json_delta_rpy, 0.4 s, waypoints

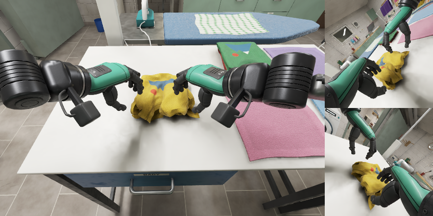R 423 -66 983, 23 19 -95, 74 60 30, 52, tips 15 13 124, 21 80 125, 4 81 125, -13 81 122, -28 83 109. L 423 83 989, 24 -18 -95, -74 60 -30, 45, tips 15 -17 124, 21 -77 126, 4 -77 125, -13 -77 122, -28 -79 110. Base. Head 0 42. Camera 141 0 1281, 65 0 -76, 0 -100 0

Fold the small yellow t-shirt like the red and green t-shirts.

{"right": {"position": {"x": 2.2, "y": 14.1, "z": -30.0}, "rotation": {"roll": 2.2, "pitch": -2.2, "yaw": -1.1}, "grip": 0.56, "thumb": {"thumb_x": 0.0, "thumb_y": -1.0, "thumb_z": 0.0}, "middle": {"middle_x": 0.0, "middle_y": -0.1, "middle_z": 0.0}, "ring": {"ring_x": 0.0, "ring_y": 0.2, "ring_z": 0.0}, "little": {"little_x": 1.0, "little_y": 1.0, "little_z": 0.0}}, "left": {"position": {"x": 1.9, "y": -19.5, "z": -30.9}, "rotation": {"roll": -1.9, "pitch": -2.1, "yaw": 0.6}, "grip": 0.54, "thumb": {"thumb_x": -0.1, "thumb_y": 3.9, "thumb_z": 0.0}, "index": {"index_x": 0.0, "index_y": -4.8, "index_z": 0.0}, "middle": {"middle_x": 0.0, "middle_y": -3.6, "middle_z": 0.0}, "ring": {"ring_x": 0.0, "ring_y": -3.5, "ring_z": 0.0}, "little": {"little_x": -0.1, "little_y": -4.4, "little_z": 0.0}}, "base": {"forward": 0.0, "left": -0.1, "turn_left": 0.0}}
